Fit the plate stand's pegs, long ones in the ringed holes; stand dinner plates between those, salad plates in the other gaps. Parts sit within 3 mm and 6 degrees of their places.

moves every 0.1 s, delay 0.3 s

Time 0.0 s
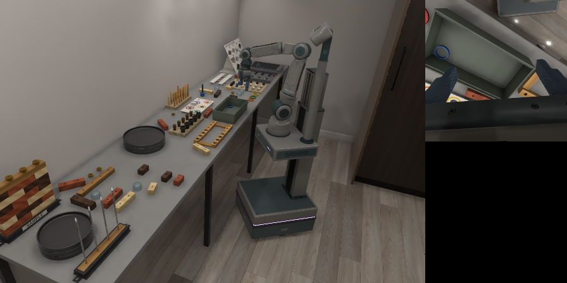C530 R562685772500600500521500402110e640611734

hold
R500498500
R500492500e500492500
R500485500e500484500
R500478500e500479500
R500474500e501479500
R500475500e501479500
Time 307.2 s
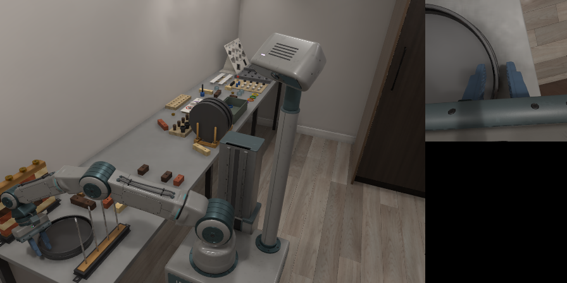C530 R354734457528594481444500417028e418648452

hold
hold
R500494499497501502500
R499488498494501504500
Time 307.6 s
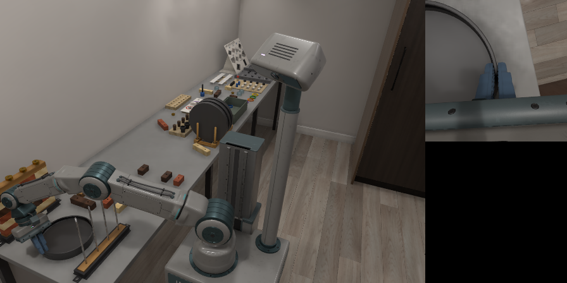C530 R354734457528594481445500417006e418648452

R499485498491501506500
R499485498490500506500
R498482497487500508500
R498478497485500509500
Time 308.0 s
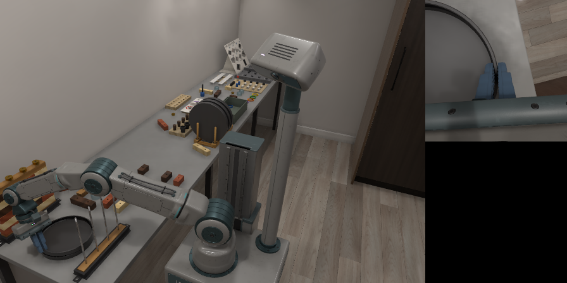C530 R354731457524594475444492417006e420643455

R500474500484500510500
R500471500483501511500
R501470501483500510500
R501470501483500510500
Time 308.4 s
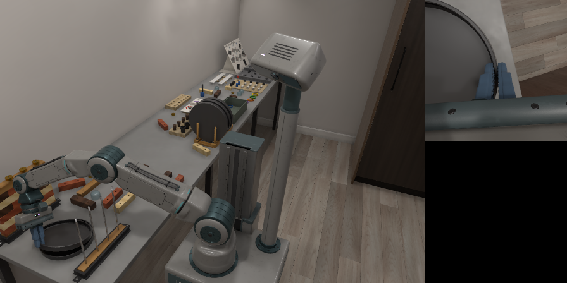C530 R353723456512589457447468421006e425635463

R501472501483500510500
R501472501483500510500
R501475501484500510500
R500477501484500510500
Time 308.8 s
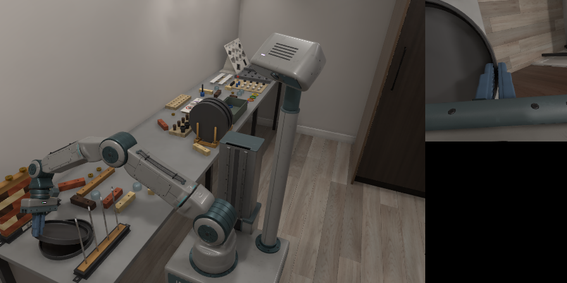C530 R353710456498577436454442432006e433629473

R501478501484500510500
R501478501484500510500
R500471500484500510500
R499463498484499510500
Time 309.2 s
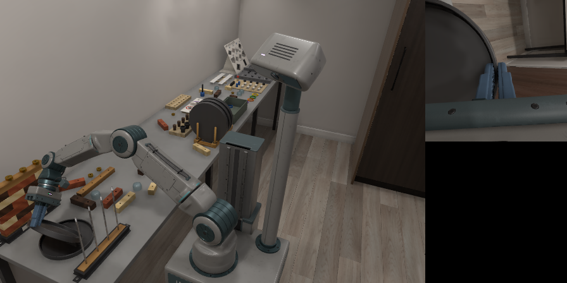C530 R354701456487559420465422448005e438628482

R499458497484499510500
R499457497484500509500
R500457498484500509500
R500457499484500510500
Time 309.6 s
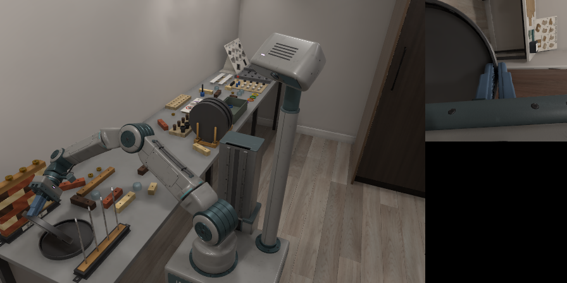C530 R353686456480536409479407468005e443628489

R500457499484500510500
R500456499484500510500
R500452499489500507500
R500447499e509486499
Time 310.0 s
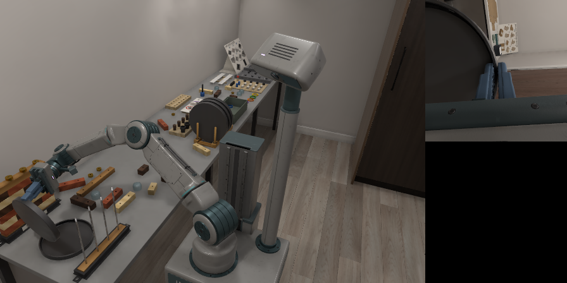C530 R353669455476511404494401490005e446628494

R501443499
R501445499
R500455500499500501500
R500466499
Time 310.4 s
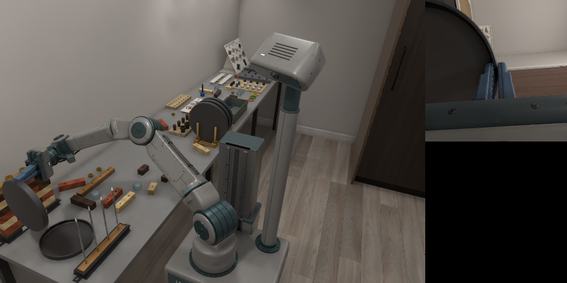C530 R353647455476501403500400499005e450623493

R501481500
R501492500
hold
hold
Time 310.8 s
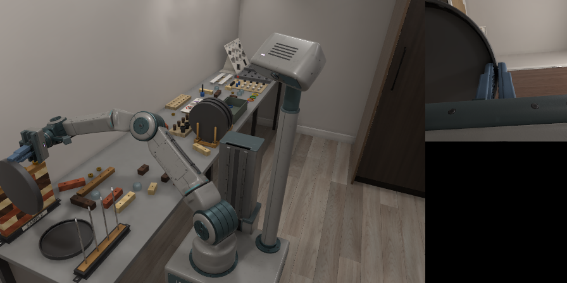C530 R353633455476500403501400500005e451619490

hold
B498500500
B495500500
B491500500
B488500500
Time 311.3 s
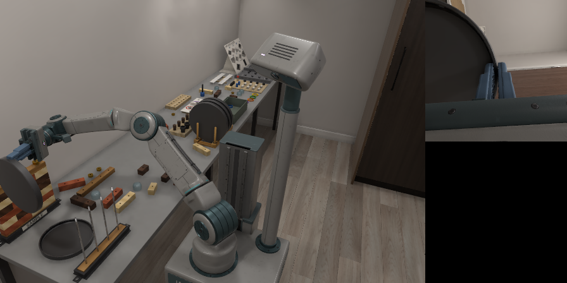C530 R353633455476500403501400500005e452619491

B484500500
B480500500
B477500500
B474500500
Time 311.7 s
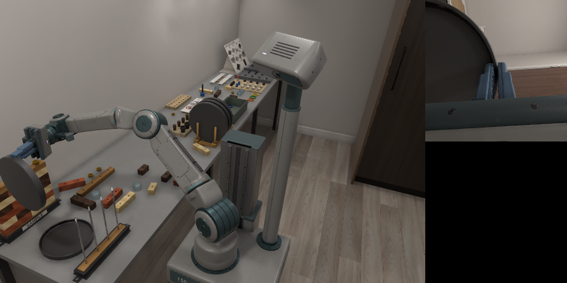C530 R355633459476500403500400500005e454619495

B470500500
B466500500
B463500500
B460500500
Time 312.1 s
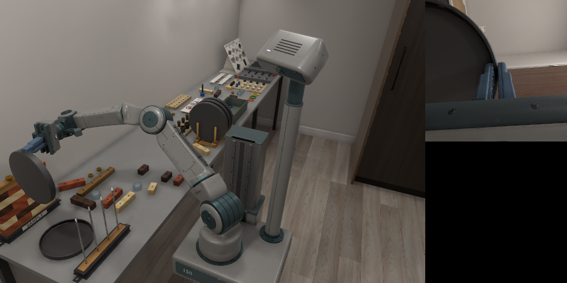C530 R359633469476500403500400500005e458619505

B457500500
B454500500
B452500500
B449500500
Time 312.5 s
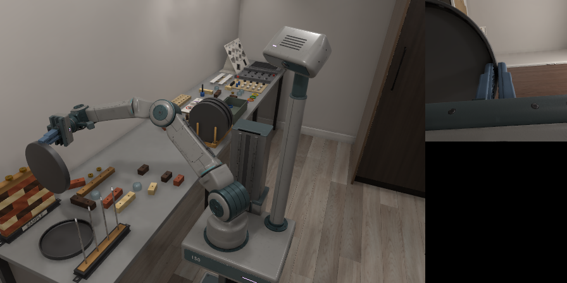C530 R366633484476500403501400500005e465619520

B446500500
B443500500
B440500500
B438500500
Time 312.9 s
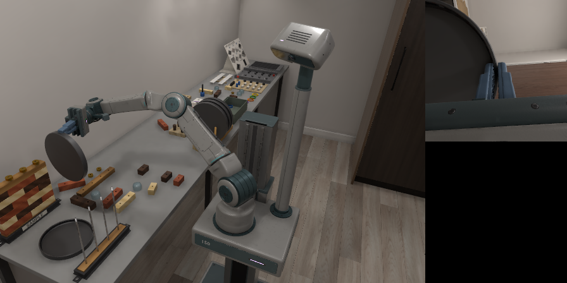C530 R375633503476500403501400500005e474619540

B436500500
B434500499
B432500499
B430500500
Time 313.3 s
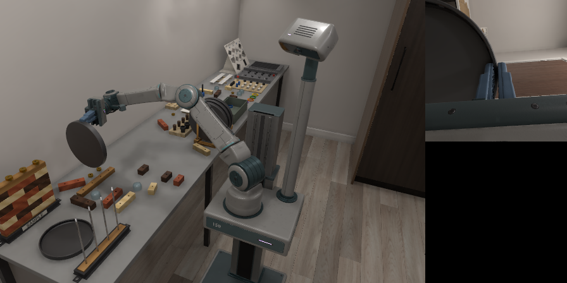C530 R386633527476500403501400500005e485619563

B428500500
B427500500
B426500500
B425500500
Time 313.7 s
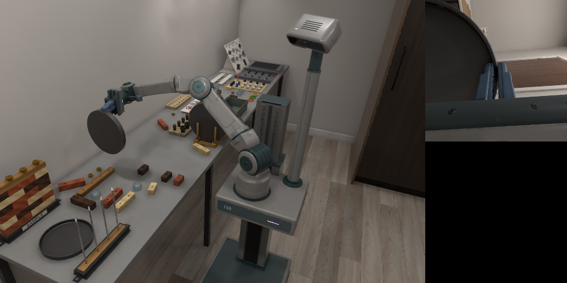C530 R398633554476500403501400500005e497619590

B424500500
B423500500
B422500500
B421500500
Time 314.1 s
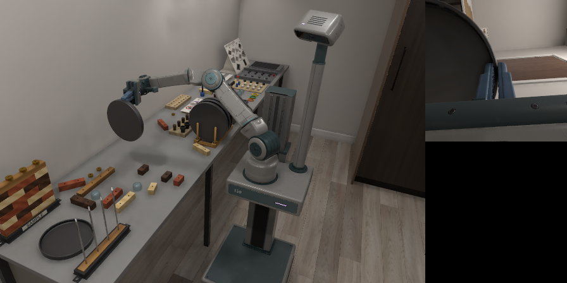C530 R412633583476500403501400500005e511619619

B421500500
B421500500
B421500500
B421500500
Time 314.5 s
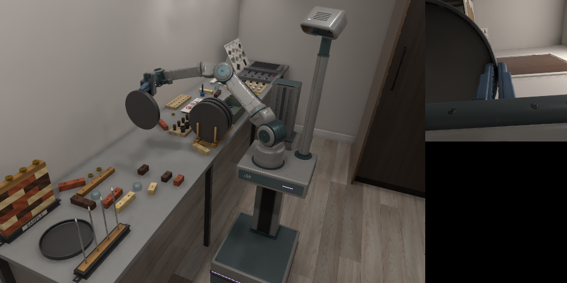C530 R426633613476500403501400500005e525619649

B422500500
B423500500
B423500500
B423500500
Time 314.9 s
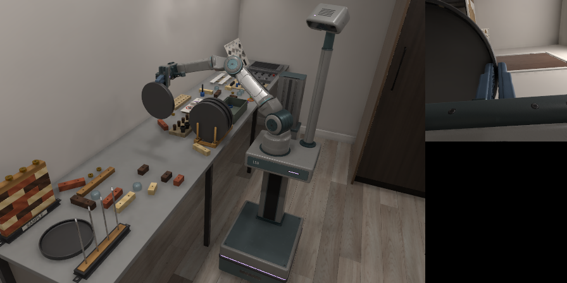C530 R440633644476500403501400500005e539619679

B425500500
B426500499
B427500499
B429500500
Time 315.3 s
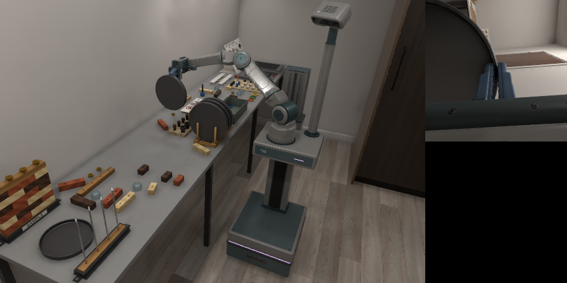C530 R453633673476500403501400500005e552619709

B431500500
B432500500
B434500500
B436500500
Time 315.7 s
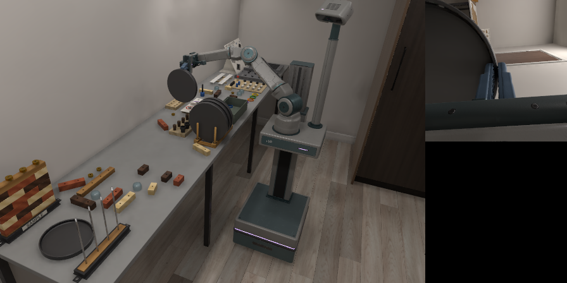C530 R466633701476500403501400500005e565619736

B439500500
R500499499 B441500500
B443500500
B446500500
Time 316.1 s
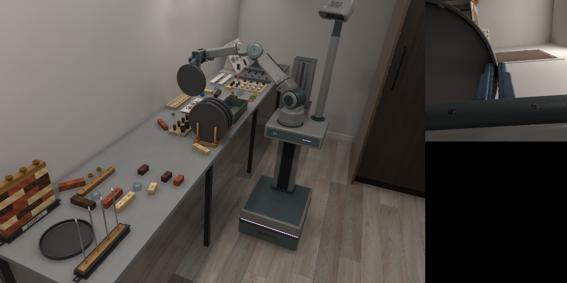C530 R478633725476500403501400500005e576619761

B449500500
B452500500
B454500500
B457500500
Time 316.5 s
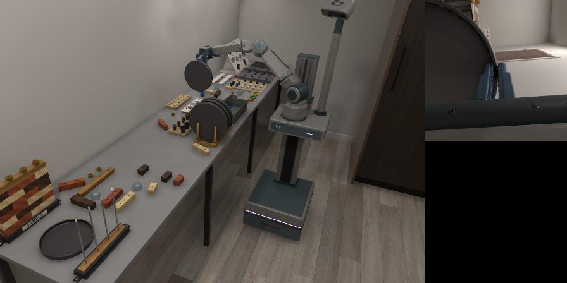C530 R487633746476500403501400500005e586619782

B461500500
B464500500
B467500500
B471500500
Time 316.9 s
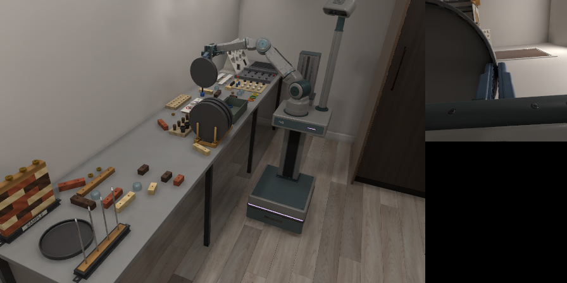C530 R495633763476500403501400500005e594619799

B474500500
B478500500
B481500500
B485500500
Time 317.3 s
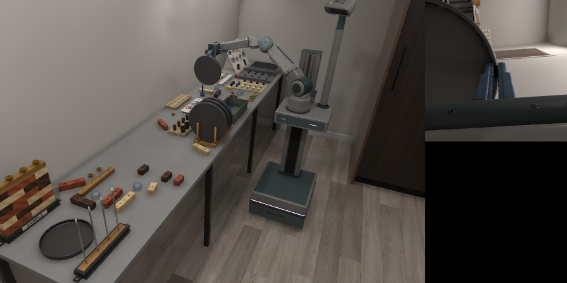C530 R500633774475500403500400500005e599619810

B488500500
B492500500
B495500500
hold
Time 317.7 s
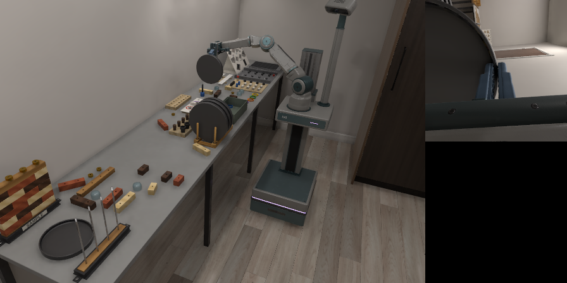C530 R503633781476500403501400500005e602619816

hold
hold
R505504488500499500500
R510509475500497500500
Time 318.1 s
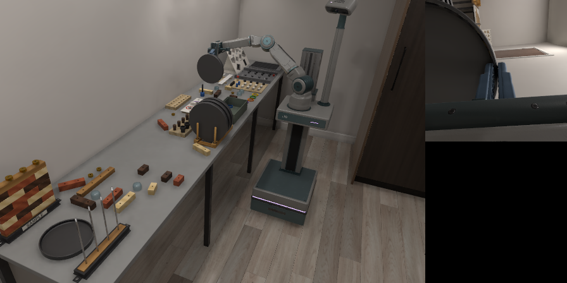C530 R504633782476500403501400500005e603619817

R515513462499496500500
R518516457500495500500
R519518455500495500500
R518518454500495500500
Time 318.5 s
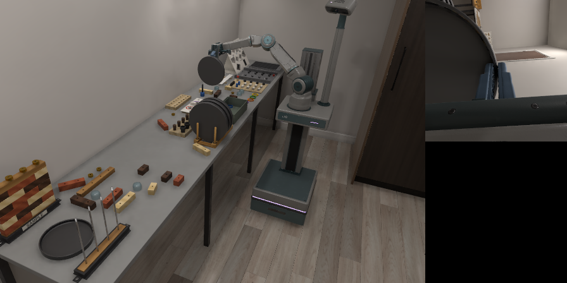C530 R507636772479500402501400500005e604616816

R517519454500495499500
R516520456500495499500
R514519460500495500500
R510518464
